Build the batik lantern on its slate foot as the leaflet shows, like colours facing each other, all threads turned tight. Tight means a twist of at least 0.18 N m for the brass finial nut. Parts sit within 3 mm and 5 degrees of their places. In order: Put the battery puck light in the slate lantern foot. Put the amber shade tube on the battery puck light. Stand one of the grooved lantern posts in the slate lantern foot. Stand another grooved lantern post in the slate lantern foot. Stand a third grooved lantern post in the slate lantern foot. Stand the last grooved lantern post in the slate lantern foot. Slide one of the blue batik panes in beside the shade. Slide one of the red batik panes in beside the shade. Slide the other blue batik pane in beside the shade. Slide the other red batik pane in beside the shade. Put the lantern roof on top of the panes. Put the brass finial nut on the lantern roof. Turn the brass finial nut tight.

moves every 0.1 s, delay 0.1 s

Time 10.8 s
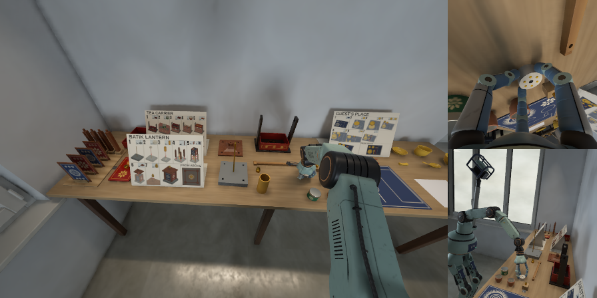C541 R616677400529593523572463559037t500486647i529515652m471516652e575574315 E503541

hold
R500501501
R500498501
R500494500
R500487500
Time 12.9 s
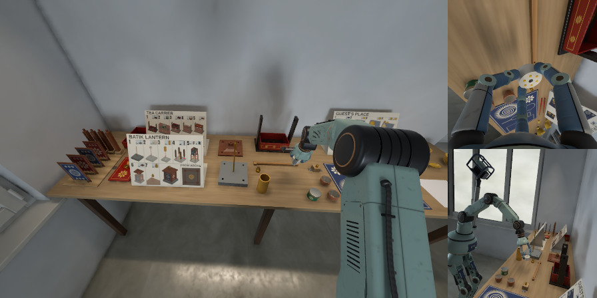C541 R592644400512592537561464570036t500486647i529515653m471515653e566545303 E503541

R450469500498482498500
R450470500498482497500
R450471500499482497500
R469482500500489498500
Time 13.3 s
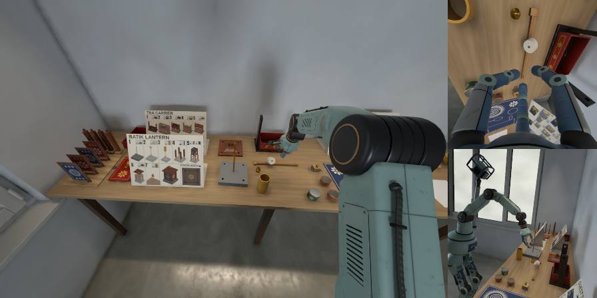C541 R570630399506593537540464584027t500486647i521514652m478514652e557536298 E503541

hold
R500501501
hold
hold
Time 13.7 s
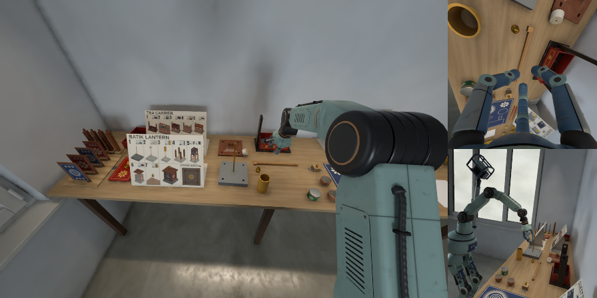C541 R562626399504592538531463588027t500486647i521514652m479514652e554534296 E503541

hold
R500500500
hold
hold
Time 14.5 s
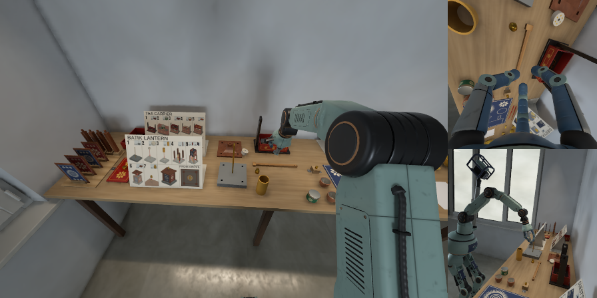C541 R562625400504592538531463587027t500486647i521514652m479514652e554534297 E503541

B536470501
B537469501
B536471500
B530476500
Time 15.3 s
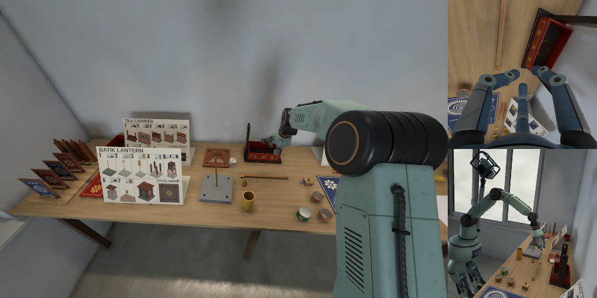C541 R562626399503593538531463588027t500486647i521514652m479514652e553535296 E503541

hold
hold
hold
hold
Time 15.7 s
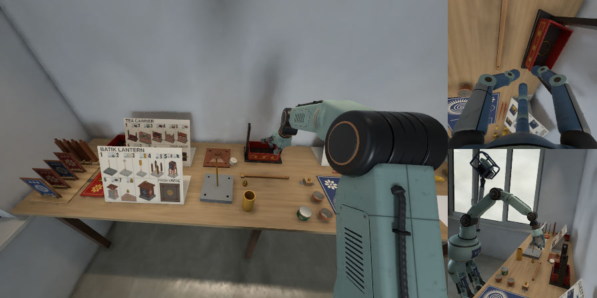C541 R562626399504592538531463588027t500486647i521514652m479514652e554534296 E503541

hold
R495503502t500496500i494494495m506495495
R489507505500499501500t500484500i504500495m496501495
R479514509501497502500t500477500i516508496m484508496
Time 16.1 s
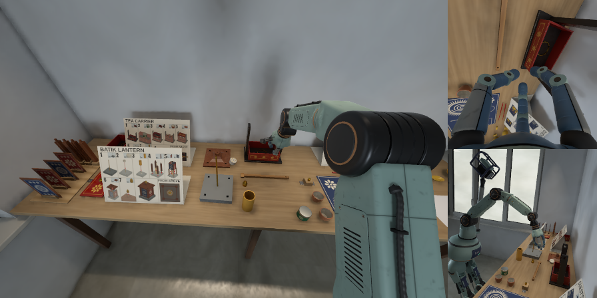C541 R560627400503593538531463588025t500480647i518511648m482511648e553536298 E503541

R471520512501496502500t500477499i519511498m481510498
R462526515501494503500t500485500
R457530518501493504500t500493500
R455532519502492504500
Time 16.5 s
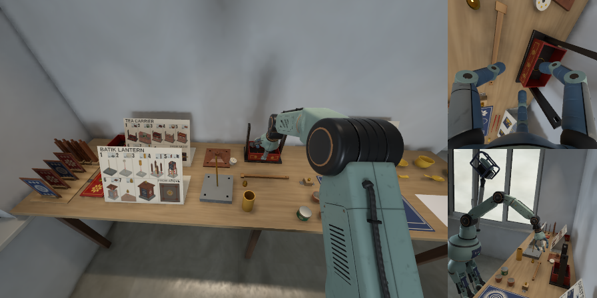C541 R544638407496592539525463590068t500457647i536521646m464521646e548544304 E503541

R456532518502492504500
R456534518502492505500
R459536518502492507500
R465537516501493508500
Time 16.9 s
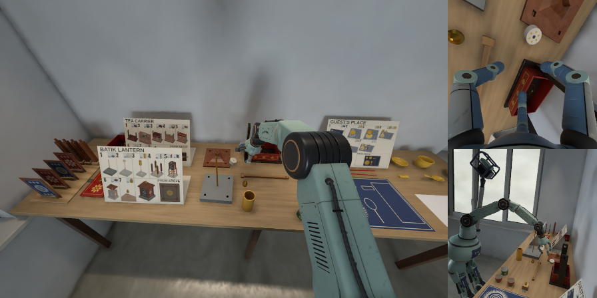C541 R525652415485591539517463591070t500457647i537522646m463521646e543557313 E503541

R473534514501495508500
R481530511501497507500
R488524508501498505500
R494518505501499503500
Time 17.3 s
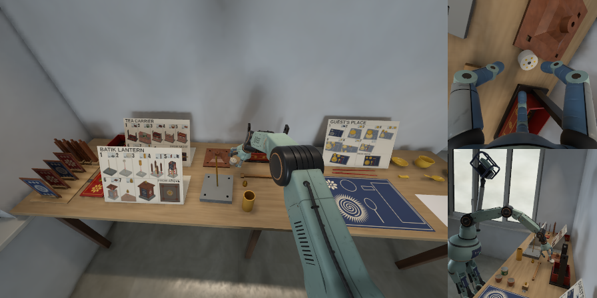C541 R516665420474589539516464592070t500457647i537522646m463521646e541572318 E503541

R497511503
R499506501
hold
hold
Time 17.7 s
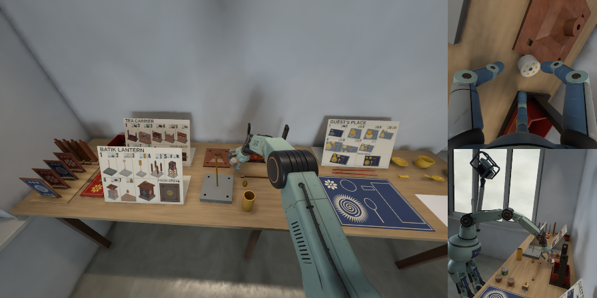C541 R515668421473588539516464592070t500457647i537522646m463521646e541574319 E503541

hold
Rt500510501
hold
Rt500511500
Rt500512499
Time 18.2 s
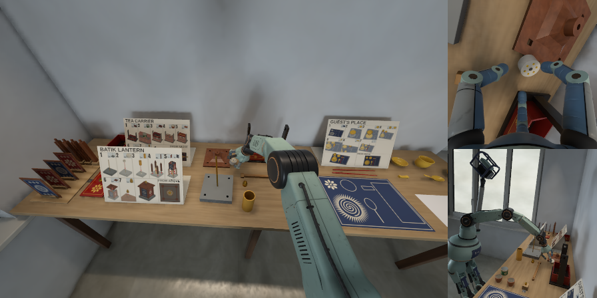C541 R515668421473588539516464592063t500467648i537522646m463521646e541574319 E503541

Rt500512499
hold
hold
hold
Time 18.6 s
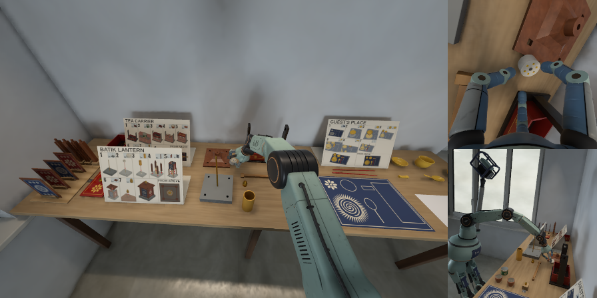C541 R515668421473588539516464592055t500479647i537522646m463521646e541574319 E503541

hold
R496504502
R492509504501500501500
R490515506
R492517508
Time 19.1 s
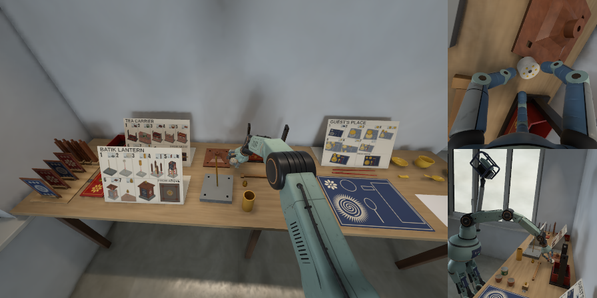C541 R513670421473588540516464592055t500479647i537522646m463521646e540577320 E503541

R495515506
R497509504
hold
hold
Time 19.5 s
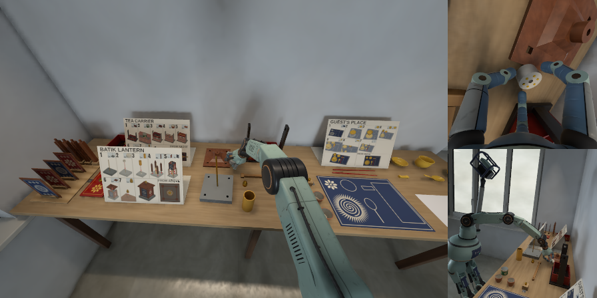C541 R510676424472588540516463592055t500479647i537522646m463521646e538585321 E503541

R500500500
hold
Rt500507500i492495500m508496500
Ri495497502m505497502
Ri495497502m505497502
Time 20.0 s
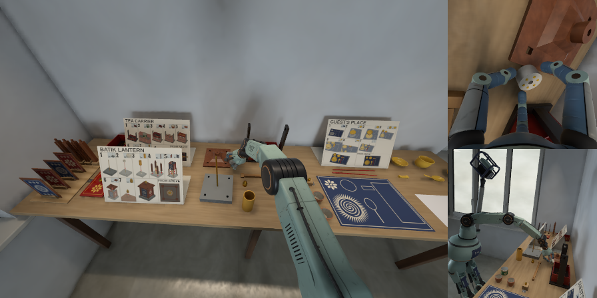C541 R510676424472587540516463592047t500483647i534520647m466520647e538585321 E503541

Ri495497502m505497502
Rt500501500i495497502m505497502
Ri495497502m505497502
Ri495497501m505497501
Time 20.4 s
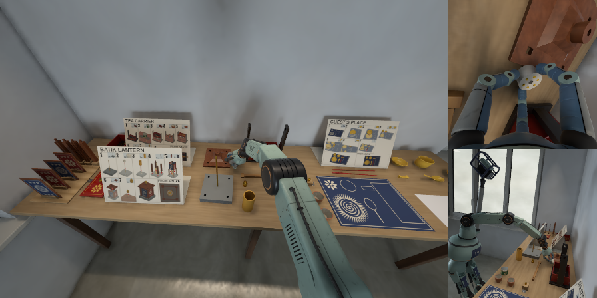C541 R510676424472587540516463592038t500486647i529517650m471517650e538585321 E503541

Ri495497501m505498501
Ri495497501m506498501
Ri494498501
Ri492497500m508498500
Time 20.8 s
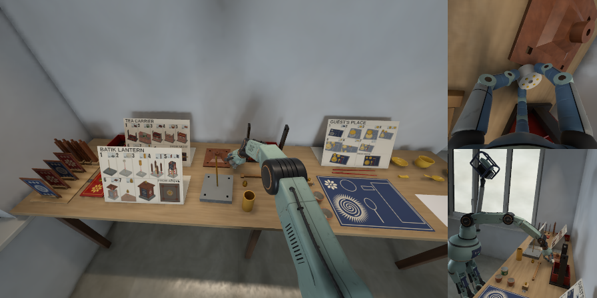C541 R511676424472587540516463592036t500486647i528516652m472516652e538584321 E503541

hold
hold
R500498500
R500494500
R500488501
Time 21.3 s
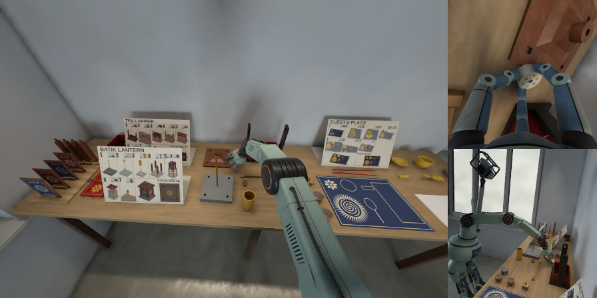C541 R511675424472587540516463592035t500486647i528515653m472515653e538584321 E503541

R500483501
R500483500
R500486500
R500492500
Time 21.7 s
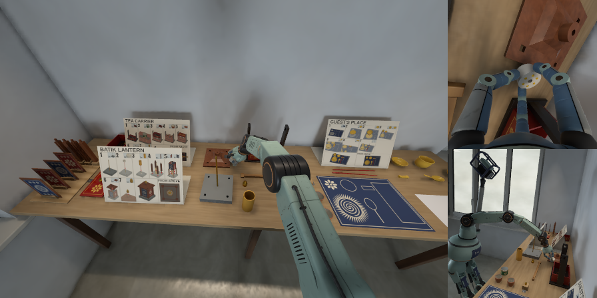C541 R511669424472587540516463592035t500486647i528514653m472515653e539579320 E503541

hold
R500500500
hold
R500498500
R499490499500500499500
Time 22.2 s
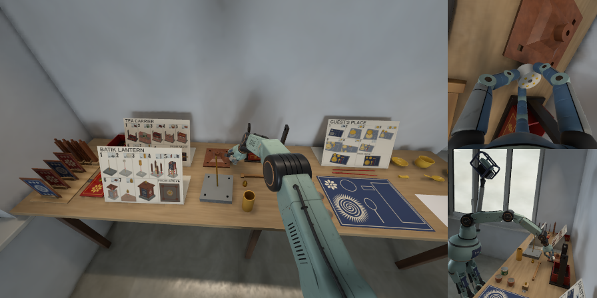C541 R511667424472587540516463592035t500486647i528514653m472515653e539579320 E503541

R499479498
R497468495500499498500
R495459491500499496500
R492452483500498493500
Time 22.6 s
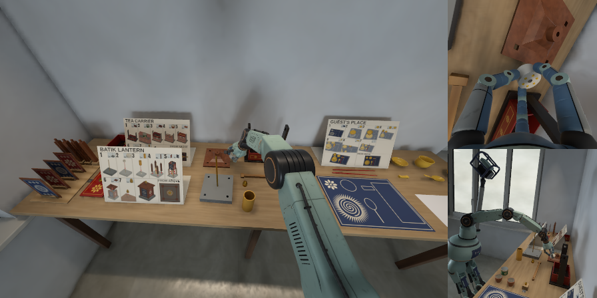C541 R510659423474588540515463592035t500486647i528514653m472515653e538572318 E503541

R488447476499496491500
R485445471499494491500
R484449467499492492500
R483451463500490492500
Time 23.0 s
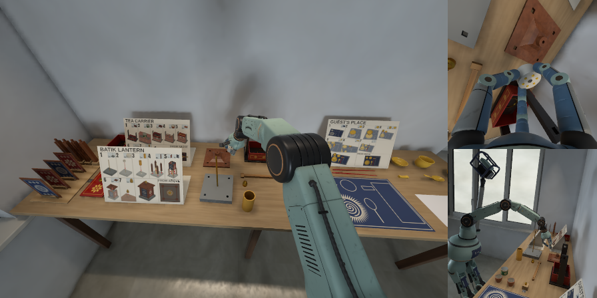C541 R505635412482591539504461592035t500486647i528514653m472515653e534548306 E503541

R481454461500488493500
R480456458499486494500
R479458457499486494500
R479462455500486494500
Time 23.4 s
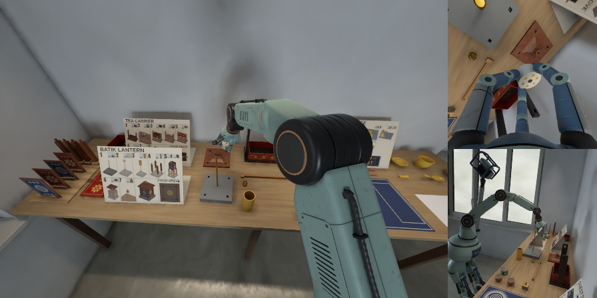C541 R497615394485592536483461591035t500486647i528514653m472515653e532531291 E503541

R479466455500487495500
R483478463499491496500
R488492475499494498500
R492501486500497499500
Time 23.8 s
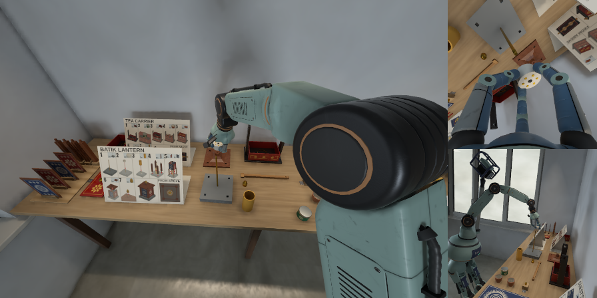C541 R489603377485593535467462586035t500486647i528514653m472515653e532522279 E503541

R496504493
R498506497499499500500
R499507498499499500500
R500506499
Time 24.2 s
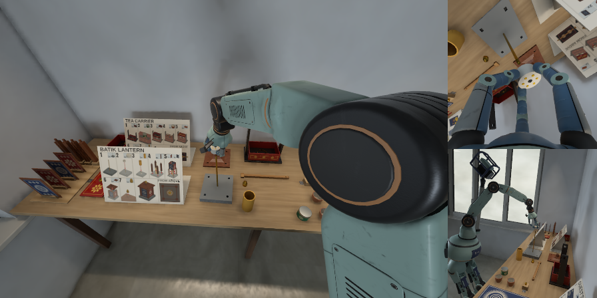C541 R488605374485593534465462586035t500486647i528514653m472515653e532521278 E503541

R500504499
R500502500
R500501500
hold
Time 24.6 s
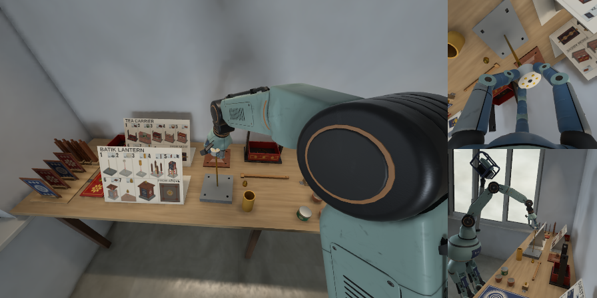C541 R488607374485593534464463586035t500486647i528514653m472515653e532521278 E503541

hold
hold
R500502499
R500504499
R500505499501500500500
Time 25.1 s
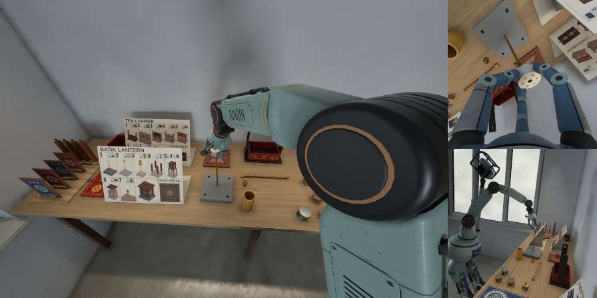C541 R488608374485593534464463586035t500486647i528514653m472515653e532522278 E503541

R501505498
R501504498
R501504498
R501505499
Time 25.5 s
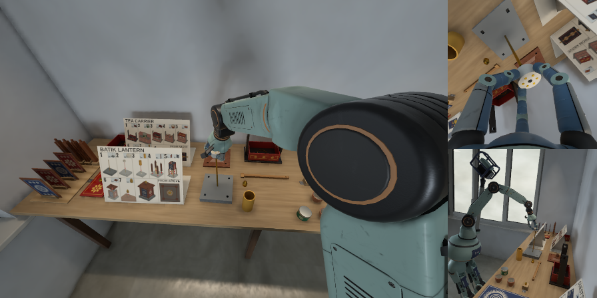C541 R488610373485592535464462585035t500486647i528514653m472515653e532521278 E503541

R500505500
R500505500
R500506499
R500505499
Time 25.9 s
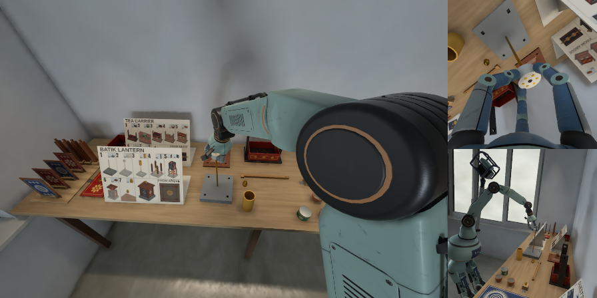C541 R488612373485593535464462585035t500486647i528514653m472515653e531522279 E503541

R500504500
R500503500
hold
hold
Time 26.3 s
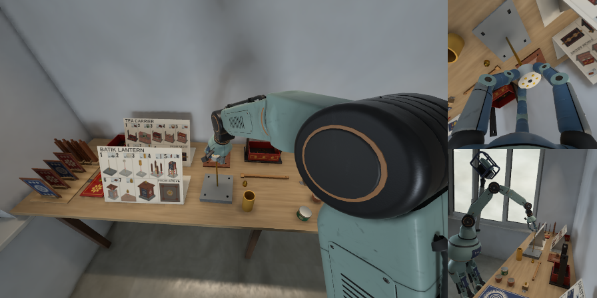C541 R488614373485593535464462585035t500486647i528514653m472515653e531522279 E503541

hold
R500506500
R500515500
R500524500
R500532500
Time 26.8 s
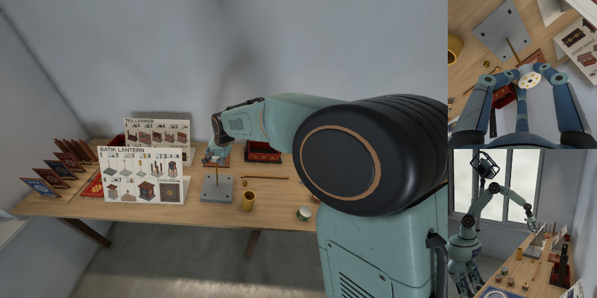C541 R488618373485593535464462585035t500486647i528514653m472515653e530523281 E503541

R500539500
R500546500
R500549500
R501548500
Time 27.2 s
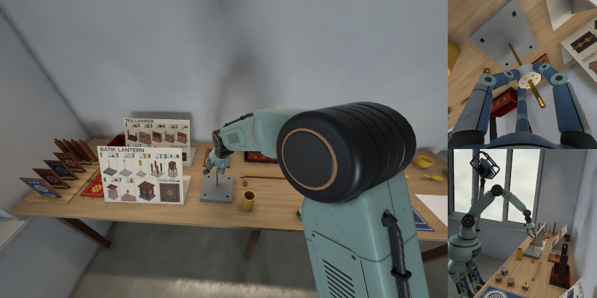C541 R488636373485593535464462585035t500486647i528514653m472515653e527530288 E503541

R501549500
R501548500
R500543500
R500537499
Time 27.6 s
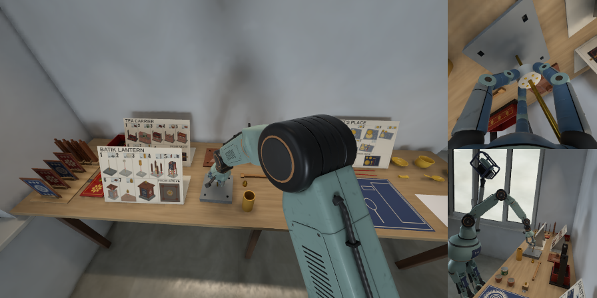C541 R488657373485593535464462585035t500486647i528514653m472515653e524539297 E503541

R500530499
R500522500
R500513500
R500506500
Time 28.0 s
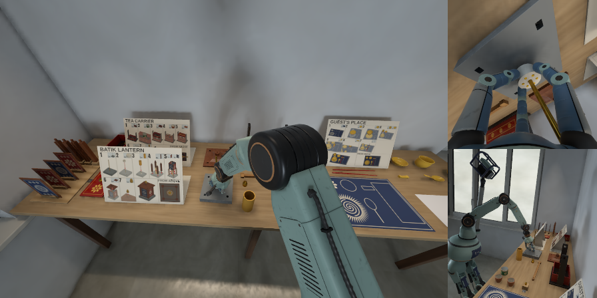C541 R488668373485593535464462585035t500486647i528514653m472515653e522545301 E503541

hold
hold
R500501500t500492500i505503499m495503499
Rt500491500i505504499
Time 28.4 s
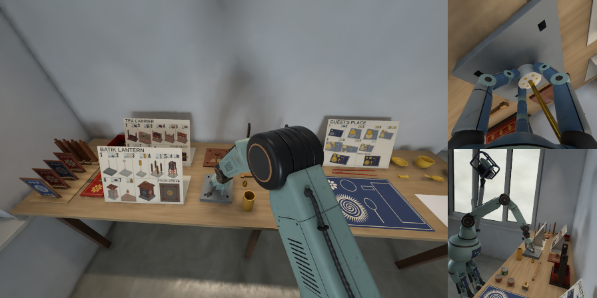C541 R488669373485592535464462585035t500486647i528514653m472516653e522545301 E503541

Rm495503499
R500500500i505504498m495503498
Ri505504498m495503498
Rm495503498
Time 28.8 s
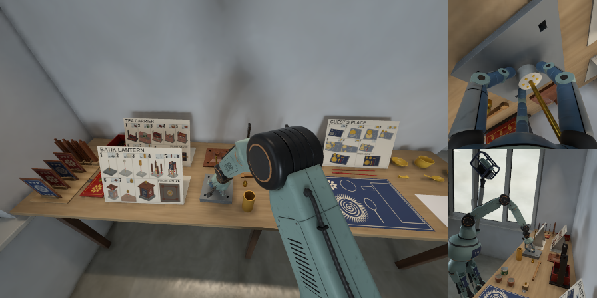C541 R488669373485593535464462585049t500478647i532518652m467519652e522546301 E503541

Ri505503498m495503498
Ri505503498m495503498
Ri505503498m496503498
Ri502502498m499501498
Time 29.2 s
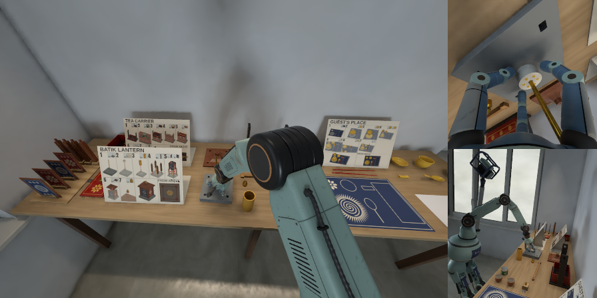C541 R488669373485593535464462585059t500477647i539522649m460522649e522546301 E503541

Ri501501498
Rm500500499
R500499500t500485500i495497499m505497499
R502491497t500474500i502501500m498502500
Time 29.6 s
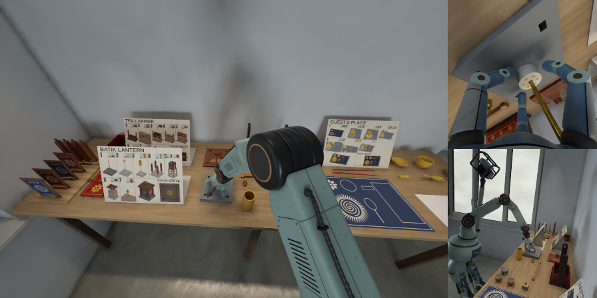C541 R488669373485592535464462585061t500474647i539523646m461522647e522545301 E503541

R503482493t500475500m497502500
R504472491t500485499
R507464489500499500500t500496500
R514458487500497500500
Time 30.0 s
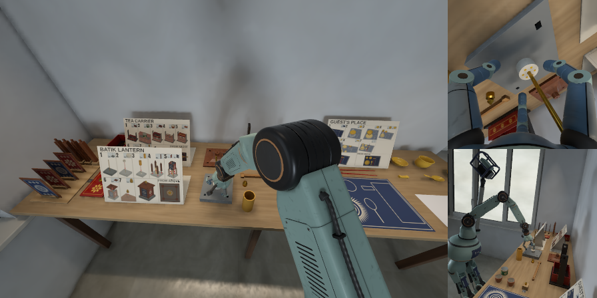C541 R490658369485592535464462585081t500450646i542524647m458524647e525537295 E503541

R522455484499495499500t500501500
R530460480499491497500
R538467478499487495500
R544477476500482494500
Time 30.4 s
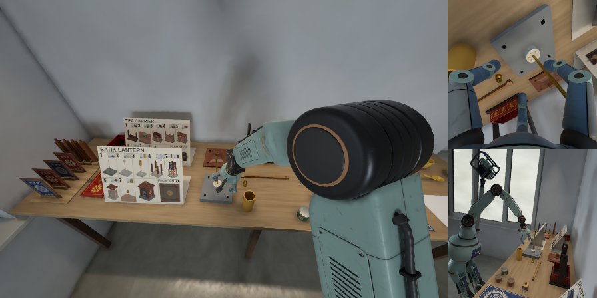C541 R503641361484593533452463580081t500451647i542524647m458524647e535523282 E503541

R547485476500478494500
R549492477500477495500
R550497477499477496500
R546505479498479501500
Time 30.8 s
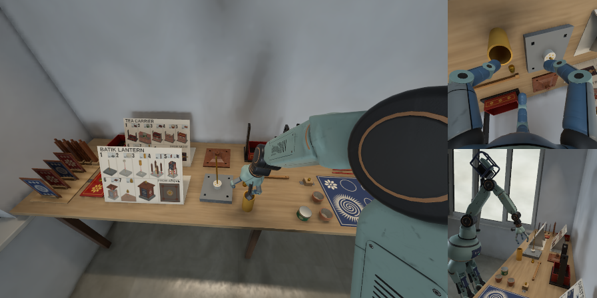C541 R520637352481594529429467562081t500451646i542524647m458524647e542518274 E503541

R539511482497482506500
R526513489498488507500
R514513495498494505500
R506513498499497503500
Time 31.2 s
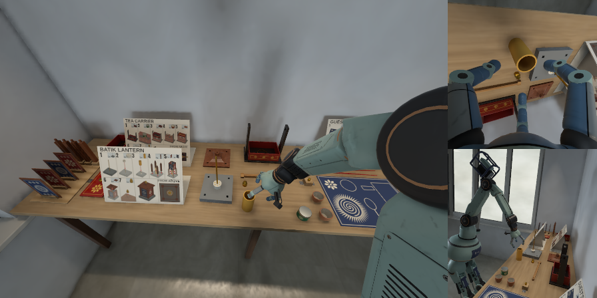C541 R535642345468592521420462546081t500451646i542524647m458524647e551518276 E503541

R502512499
R500510500
R499507500
R499504500500500501500
